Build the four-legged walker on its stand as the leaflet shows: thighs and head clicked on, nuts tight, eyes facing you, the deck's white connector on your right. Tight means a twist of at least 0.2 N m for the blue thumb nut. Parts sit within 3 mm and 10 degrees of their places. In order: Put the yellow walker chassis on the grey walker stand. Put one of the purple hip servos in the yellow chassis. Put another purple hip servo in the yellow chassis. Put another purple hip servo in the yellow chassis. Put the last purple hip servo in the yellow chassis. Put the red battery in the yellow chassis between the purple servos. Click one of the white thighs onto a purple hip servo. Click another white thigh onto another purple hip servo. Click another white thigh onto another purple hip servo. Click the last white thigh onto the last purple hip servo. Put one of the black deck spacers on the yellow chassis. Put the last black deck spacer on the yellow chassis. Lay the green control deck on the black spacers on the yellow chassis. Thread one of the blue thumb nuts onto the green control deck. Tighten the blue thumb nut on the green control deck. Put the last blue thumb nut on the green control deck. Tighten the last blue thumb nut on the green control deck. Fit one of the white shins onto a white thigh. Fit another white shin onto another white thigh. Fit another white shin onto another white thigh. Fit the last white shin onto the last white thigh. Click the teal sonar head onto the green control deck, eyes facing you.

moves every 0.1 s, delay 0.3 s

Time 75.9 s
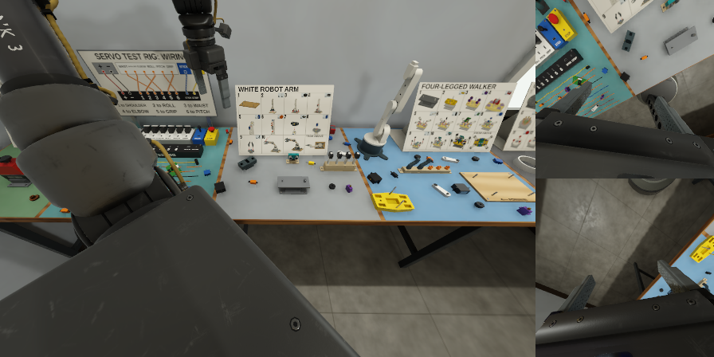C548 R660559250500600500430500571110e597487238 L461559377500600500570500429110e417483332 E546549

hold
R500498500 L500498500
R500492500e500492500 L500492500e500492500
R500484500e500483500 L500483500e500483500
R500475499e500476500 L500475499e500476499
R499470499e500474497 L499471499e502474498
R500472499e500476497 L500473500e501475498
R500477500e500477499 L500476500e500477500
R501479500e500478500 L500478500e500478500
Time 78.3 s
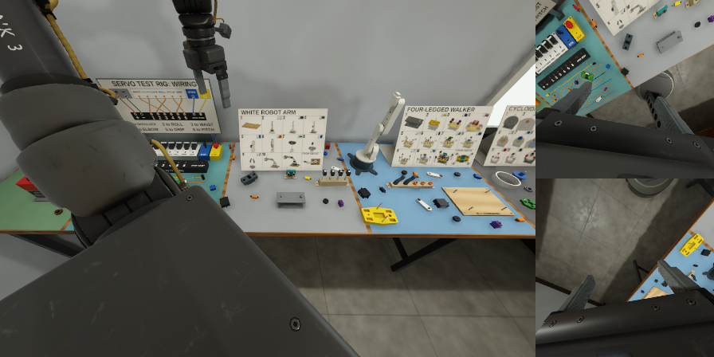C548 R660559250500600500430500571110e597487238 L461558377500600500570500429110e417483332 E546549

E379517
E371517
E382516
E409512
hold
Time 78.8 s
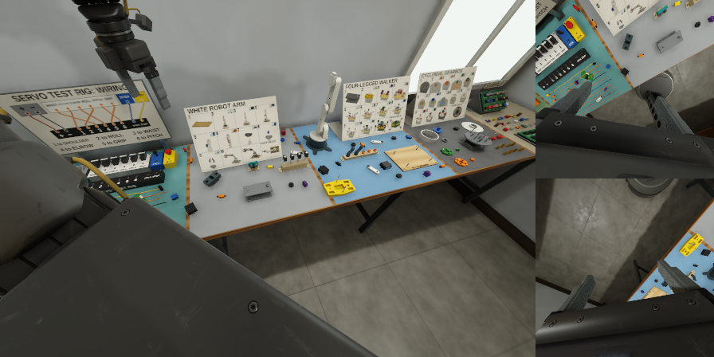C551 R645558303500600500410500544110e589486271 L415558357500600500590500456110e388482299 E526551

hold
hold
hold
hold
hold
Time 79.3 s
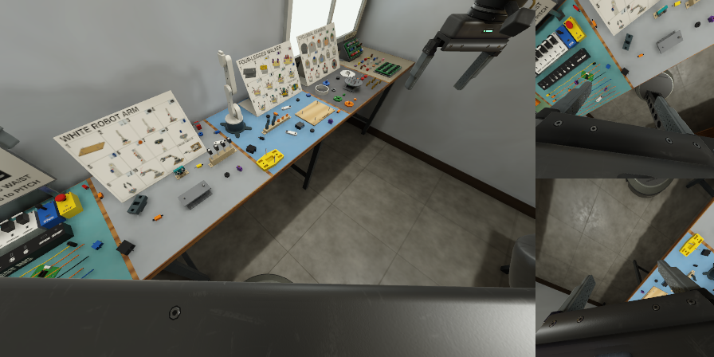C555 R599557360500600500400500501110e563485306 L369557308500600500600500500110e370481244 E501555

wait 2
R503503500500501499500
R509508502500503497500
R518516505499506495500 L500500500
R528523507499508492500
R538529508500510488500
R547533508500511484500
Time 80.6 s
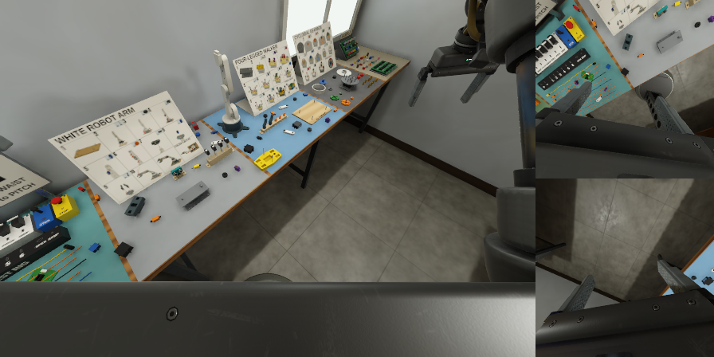C555 R619572364522597497404523518110e560499318 L368557307500600500600500500110e370481243 E500555

R561505511500498465500e484568518
R553497516500493464500e484570513
R540490522499489465500e484570508
R526486528498485466500e483569503
R513484534498483467500e484568498
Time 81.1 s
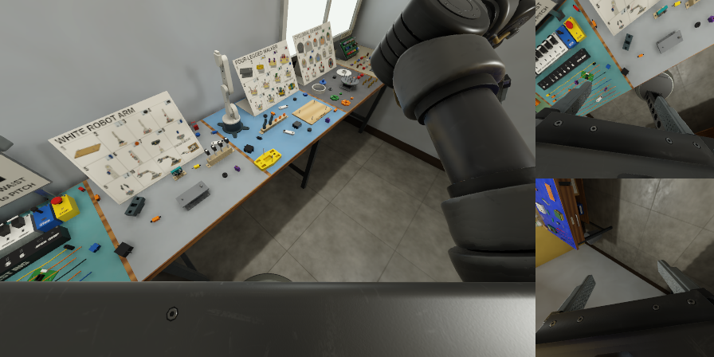C555 R651581368567574495429566526110e555527329 L368557307500600500600500500110e370481243 E500555

R499486539497480470500e484566493
R488490541496479474500
R479494541495479477500
R474498538495481480500
R473501533496483484500
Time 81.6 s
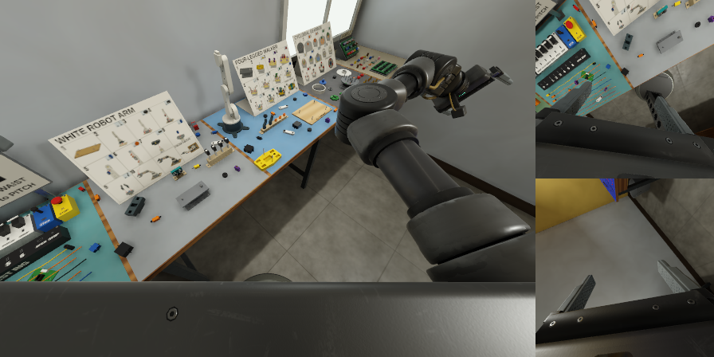C555 R662576382595529514469594511110e548559330 L368557307500600500600500500110e370481243 E500555

R475503526497486488500
R480503519497490491500e496523491
R487502511498494495500e498515494
R494501505
hold
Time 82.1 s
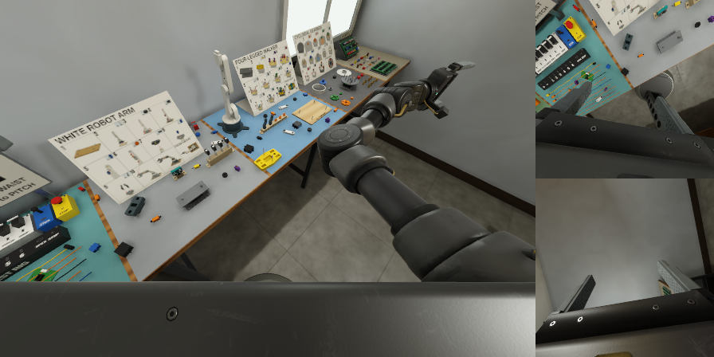C555 R651575399591503541498600499110e543579325 L368557307500600500600500500110e370481243 E500555

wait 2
R502497499500500499500
R508491497501500496500
R516480493502500491500
R523468489503501486500e522518497
R525455487504501480500e529523495
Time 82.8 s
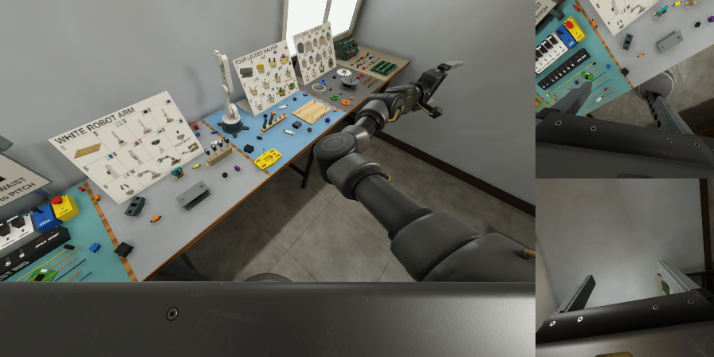C555 R647575402589499546503600497110e543582323 L368557307500600500600500500110e370481243 E500555

R522446486504500475500e536527493
R513439488503497471500e542530489
R500434492501494466500e549534484
R481438498499491463500e553535479
R460448506496488460500e556535473
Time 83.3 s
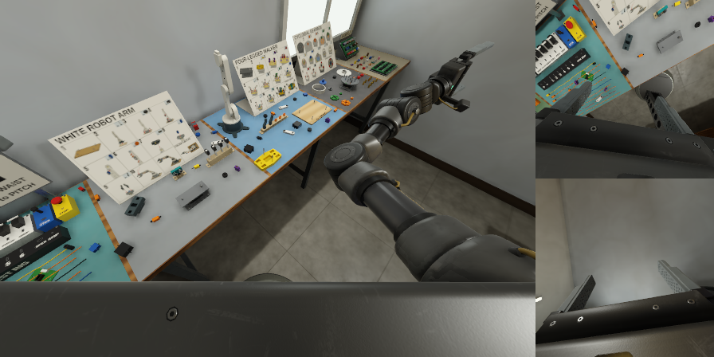C555 R657558397586474544528596501110e554591322 L368557307500600500600500500110e370481243 E500555

R439465514492483458500e559534467
R420490521488479458500e562532461
R406520524483476459500e562527456
R398552523479473461500e561521453
R398581516475472463500e559515451
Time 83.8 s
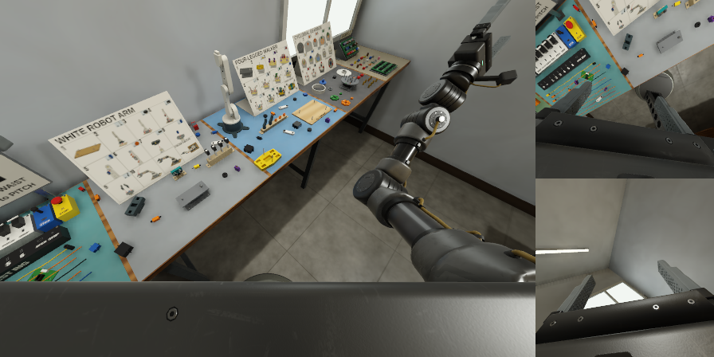C555 R645531397547433558578562508110e579607311 L368557307500600500600500500110e370481243 E500555

R405606504471472467500e556509451
R416623489469474470500e552503452
R432629473469475474500e546498455
R446628461470477478500e541494460
R462615453472481482500e535492466
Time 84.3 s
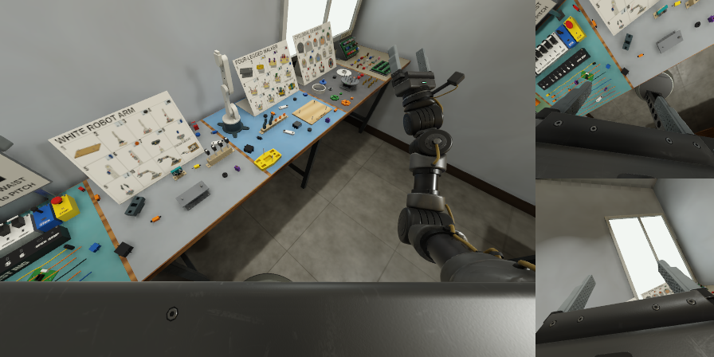C555 R598558406476452584593513534110e607617290 L368557307500600500600500500110e370481243 E500555

R473601451475484485500e529491471
R484579455479488489500e522491478
R491556465485491492500e515492486
R495533478491495495500e509494492
R498513491496498498500
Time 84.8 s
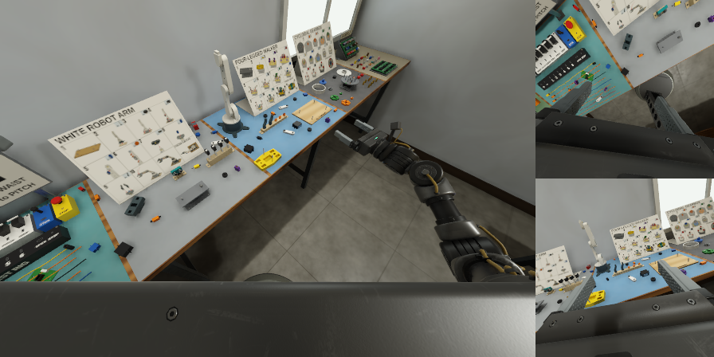C555 R574616388439508579579506561110e625615271 L368556307500600500600500500110e370481243 E500555

R499503498
hold
hold
hold
R500499500500499500500
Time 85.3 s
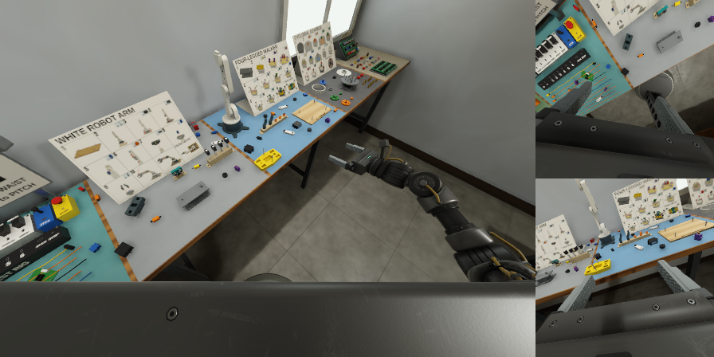C555 R571632378434524571575510566110e629613266 L368557307500600500600500500110e370481243 E500555

R496498499500498499500
R489496499500496499500
R479494497499494498500
R471492496499491497500e501492516
R464490493499489496500e502487520
R460490490499487495500e503484523
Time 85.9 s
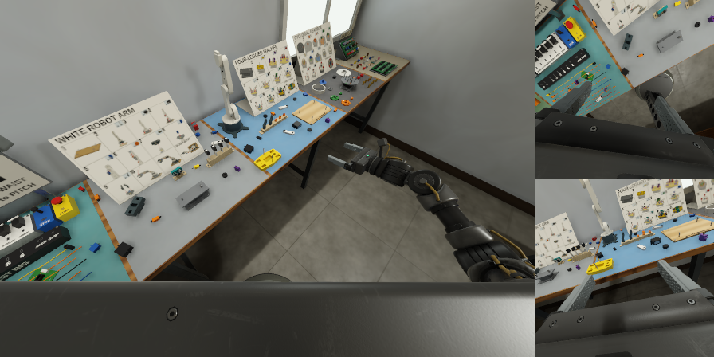C555 R568631377432524569572509569110e629613268 L368557307500600500600500500110e370481243 E500555

R457489485498485493500e502481526
R457491481498483491500e502478529
R459493476497482488500e502473530
R463497471497482486500e502469531
R471500468496482484500e503466529
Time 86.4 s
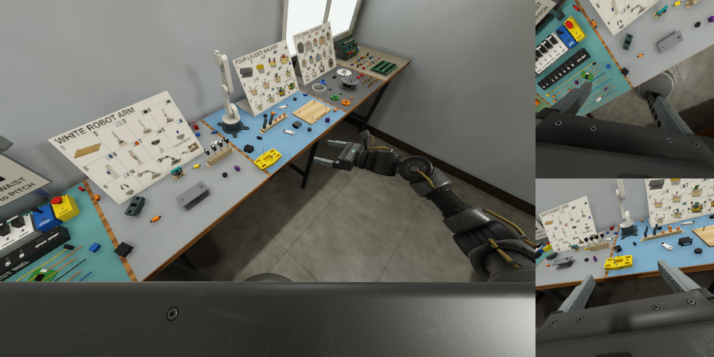C555 R550626373422532553557505582110e629606277 L368556307500600500600500501110e370481243 E500555

R480504466496482483500e503463529
R491508465496483481500e503460527
R502511464496485478500e504456524
R513512465496487477500e503455521
R523512467496489476500e504454517
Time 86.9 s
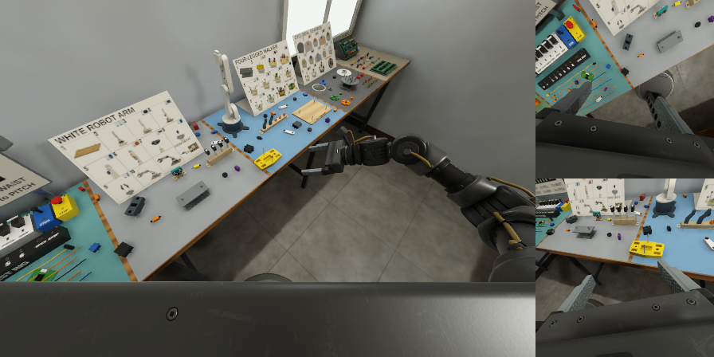C555 R535626358421555526531499595110e631592291 L368557307500600500600500500110e370480243 E500555

R533512469496490476500e504456513
R541510472496492476500e504455510
R547508474496494476500e504456507
R551505477497496476500e503458505
R553502479497498478500e505462499
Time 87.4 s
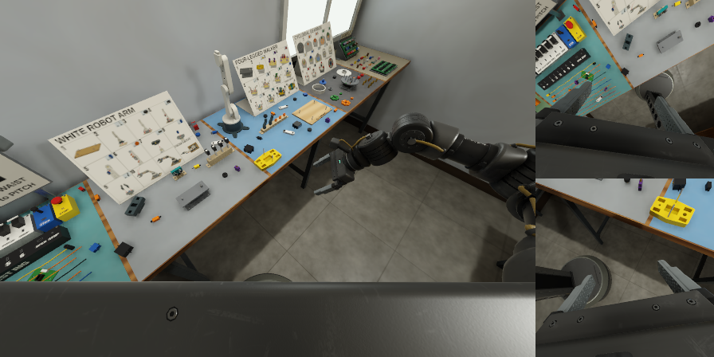C555 R545632342445583509510497599110e633570300 L368557307500600500600500500110e370481243 E500555

R552498481497499480500e504465498 Le498499500
R549497482497500482500e504467497
R544496484498500483500e501472498
R539495486498501486500e502477496
R533495488498501489500e502483495
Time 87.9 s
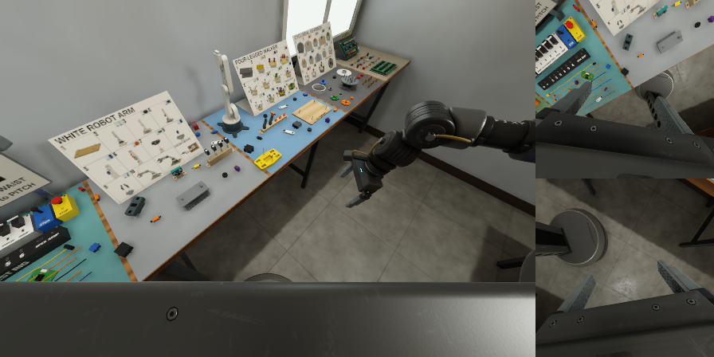C555 R570634331478597502505499600110e636551301 L368557307500600500600500501110e370481243 E500555

R526494491499501491500e502485496
R518496493499500493500e500489499
R510498496e499493500
hold
hold
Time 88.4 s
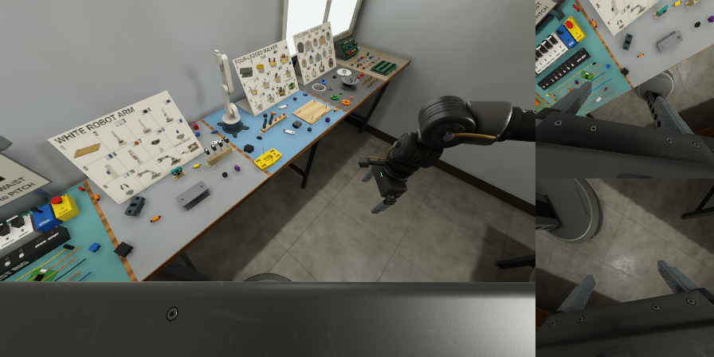C555 R586631325498600500506500600110e637540298 L368556307500600500600500501110e370481243 E500555

R500500500
hold
hold
hold
L498501498
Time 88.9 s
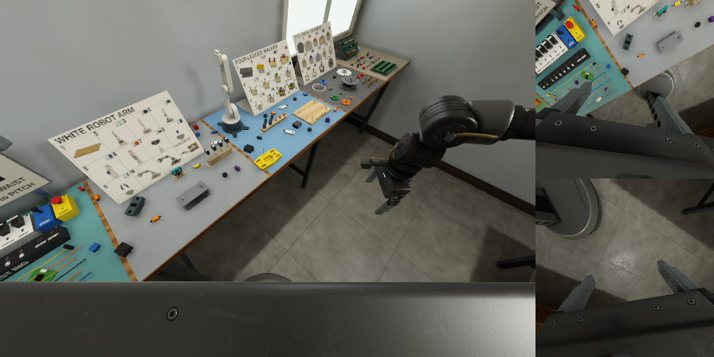C555 R588631324500600500506500600110e637538298 L368556307500600500600500501110e370481243 E500555

L495503496501499499500
L492505493501497499500
L490507489501496498500
L488510486501496498500e490509484
L486513484502495497500e488512480
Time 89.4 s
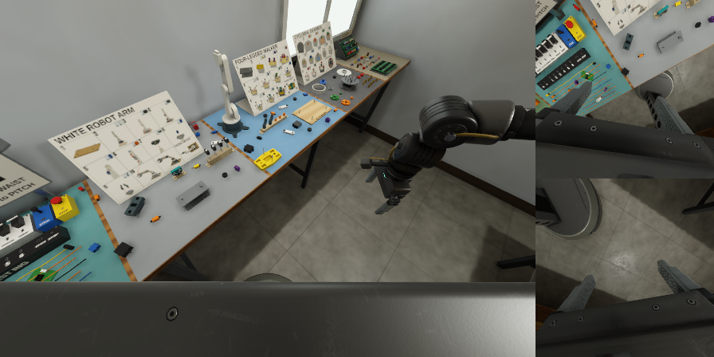C555 R588631324500600500506500600110e637538298 L367557306501600501600499501110e369481242 E500555

L485516482502495496500
L486520480502495495500
L487525480502495495500
L489530480501495494500
L493534481501495493500
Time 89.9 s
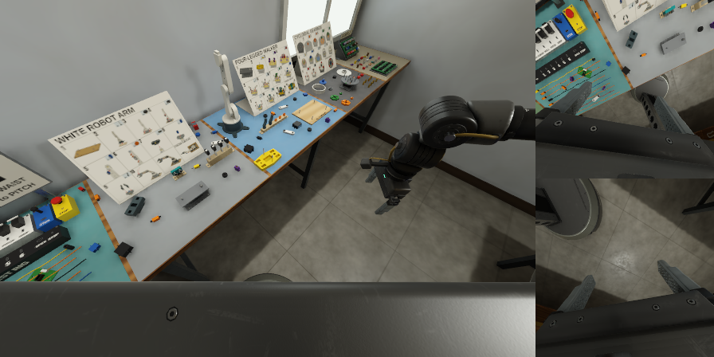C555 R588631324500600500506500600110e637538298 L360564297507600504599493510110e361490232 E500555

L498539483501496493500
L504542486501498492500e480540484
L509544489501499491500e481543489
L515545493500501491500e481547494
L521545498500503492500e482550500
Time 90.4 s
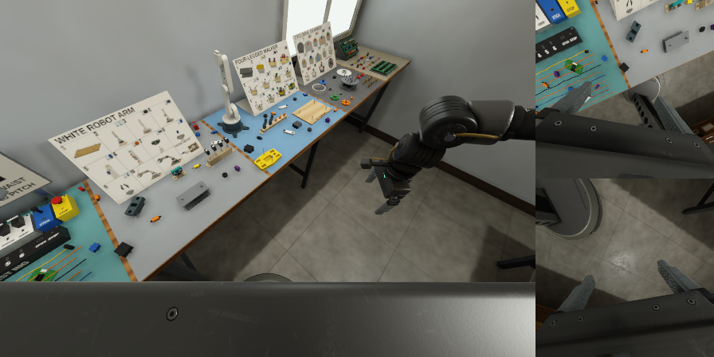C555 R588631324500600500506500600110e637538298 L357580289516598507597483517110e353503223 E500555

L527544502500506492500e484548506
L531542506500507493500e486546512
L535539509500509494500e488545519
L538535512501511495500e491542525
L540530514501513496500e493535530
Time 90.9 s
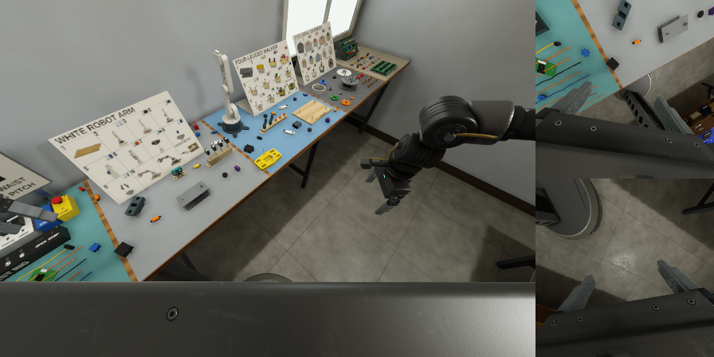C555 R588631324500600500506500600110e637538298 L367602288531595507594468512110e345526221 E500555

L539525515501514498500e495530535
L538520515502515499500e498524539
L535515515502515501500
L532511514503516503500
Re500500499 L528509512502516505500e504505541
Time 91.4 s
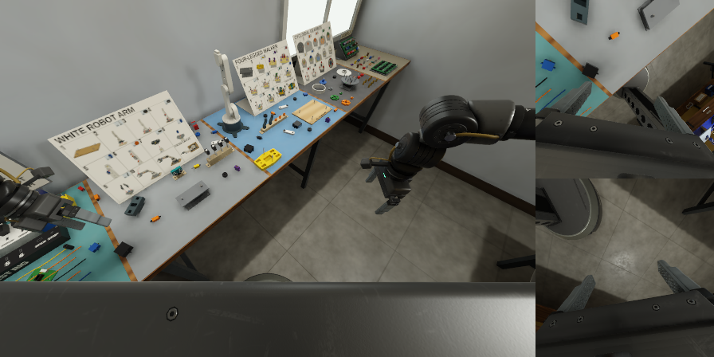C555 R588630324500600500506500600110e637538298 L385617294538592501592462492110e340544234 E500555

L523506512503515506500e505498539
Re500498500 L518502513504515508500e507491539
L513500511503515509500e508487537
L508498509503513509500e510485532
L504496508503511509500e509483527
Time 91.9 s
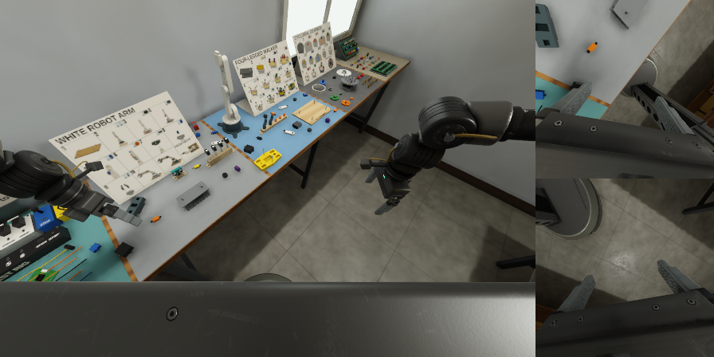C555 R588631324500600500506500600110e637539298 L399623301531595496589469467110e342550253 E500555

L501495507503510509500e509481524
L498495507503509509500e509481521
L496494507503508509500e509481518
L495494506503507508500e509481514
L495494505503505507500e508484511
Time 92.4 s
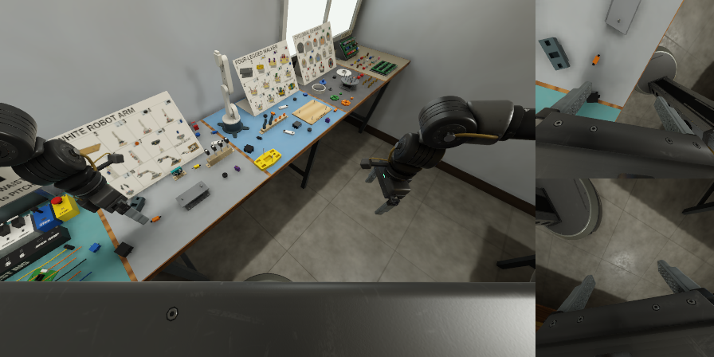C555 R588631324500600500506500600110e637538298 L402621305515599496584485448110e346543269 E500555

L495494503502504506500e507487509
L495495502501503505500e505490507
L496497502501503503500e504492504
L498498501501502502500
L499499500
